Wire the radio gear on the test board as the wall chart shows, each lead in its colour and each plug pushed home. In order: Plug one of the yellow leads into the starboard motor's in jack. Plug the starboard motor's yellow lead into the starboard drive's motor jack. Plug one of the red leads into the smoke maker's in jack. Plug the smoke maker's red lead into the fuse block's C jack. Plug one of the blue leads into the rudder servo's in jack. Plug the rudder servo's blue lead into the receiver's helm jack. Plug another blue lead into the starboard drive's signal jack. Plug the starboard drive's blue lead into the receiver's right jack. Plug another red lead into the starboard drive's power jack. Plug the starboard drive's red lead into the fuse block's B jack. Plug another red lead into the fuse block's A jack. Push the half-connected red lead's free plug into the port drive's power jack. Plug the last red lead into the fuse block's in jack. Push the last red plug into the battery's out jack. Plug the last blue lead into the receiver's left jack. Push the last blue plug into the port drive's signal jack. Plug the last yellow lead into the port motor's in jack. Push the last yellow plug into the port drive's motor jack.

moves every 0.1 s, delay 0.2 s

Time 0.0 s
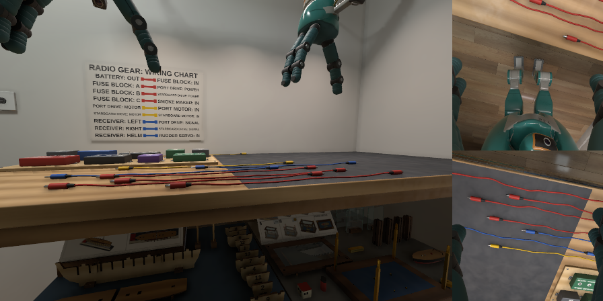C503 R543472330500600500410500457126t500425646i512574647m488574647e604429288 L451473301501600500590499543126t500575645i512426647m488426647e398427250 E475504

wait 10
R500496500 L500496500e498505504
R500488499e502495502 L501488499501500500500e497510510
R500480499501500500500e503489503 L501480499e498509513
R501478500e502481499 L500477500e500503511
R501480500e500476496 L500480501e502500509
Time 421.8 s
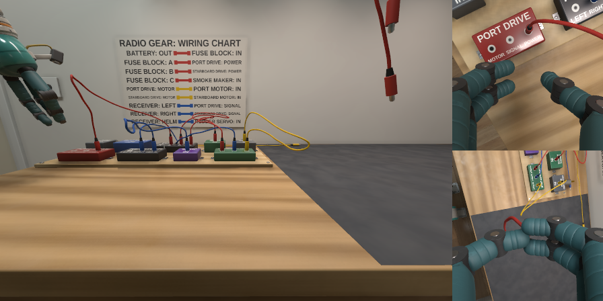C512 R541419307470590530513473595000t500493629i512503630m488503631e608416265 L403499336519594527588495453026t500522646i512479647m488479647e370448250 E500513

B500525500
B500528500
B501531500
B501533500
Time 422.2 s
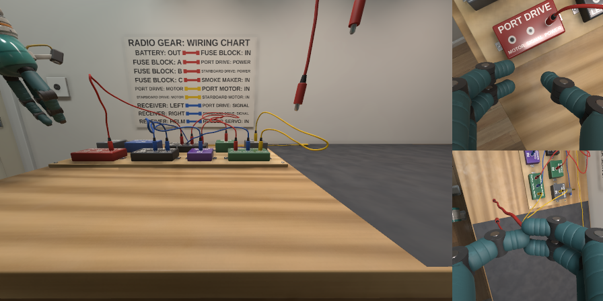C513 R539420307470590530513473595000t500493629i512503630m488503631e607416264 L401500336519595526588495453026t500522646i512479647m488479647e369448249 E500513

B501535500
B501536500
B501537500
B500537500
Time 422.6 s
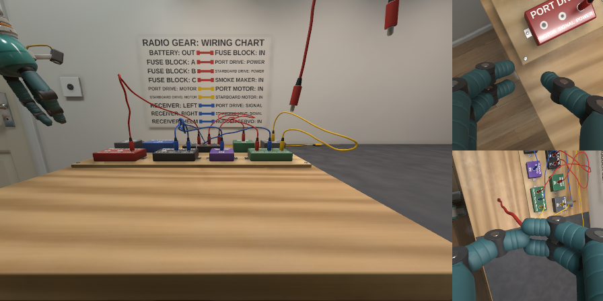C513 R537417312470590530513473595000t500493629i512503630m488503631e604414270 L400497341519594526588495453026t500522646i512479647m488479647e366446255 E500513

B500537500
B501536500
B501535500
B501534500
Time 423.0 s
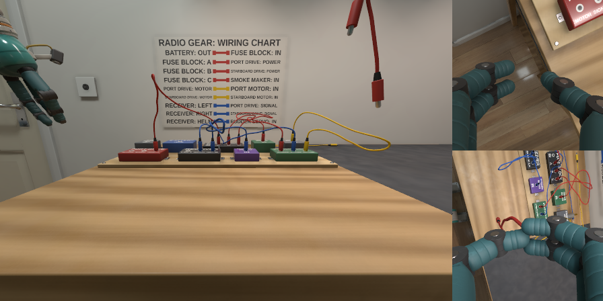C512 R539419308470590531515473595000t500493629i512503630m488503631e607416265 L402499340520594526587495451026t500522646i512479647m488479647e369448254 E500513

B501532500
B500529500
B500526500
B501523500
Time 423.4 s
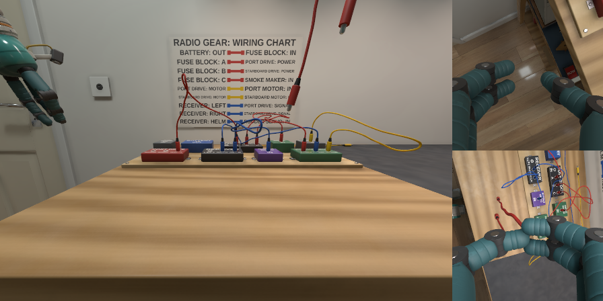C512 R536420308470591530513473595000t500493629i512503630m488503631e605417266 L399500336519594527588495453026t500522646i512479647m488479647e368449250 E500513

B501519500
B500515500
B500511500
B500507500
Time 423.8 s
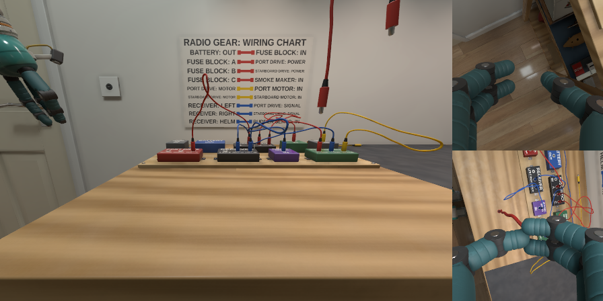C513 R535420308470591530513473595000t500493629i512503630m488503631e603417266 L398500337519594526588495453026t500522646i512479647m488479647e366449251 E500513

hold
hold
hold
hold
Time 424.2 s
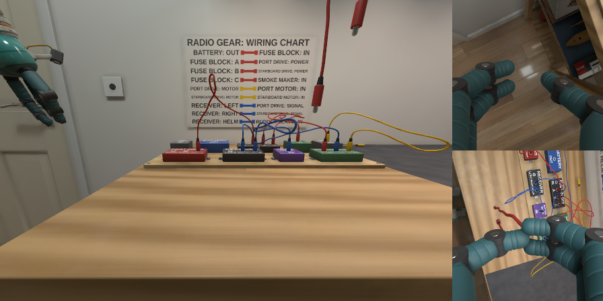C512 R540420313470591530514473595000t500493629i512503630m488503631e606417270 L403500343520594526587495452026t500522646i512479647m488479647e369449257 E500513

hold
hold
hold
hold
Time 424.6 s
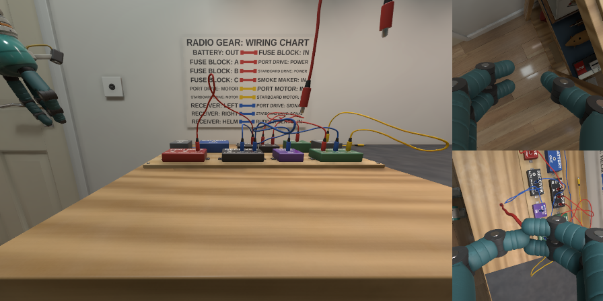C512 R540420313470591530514473595000t500493629i512503630m488503631e606417270 L403500343520594526588495452026t500522646i512479647m488479647e369449257 E500513

hold
hold
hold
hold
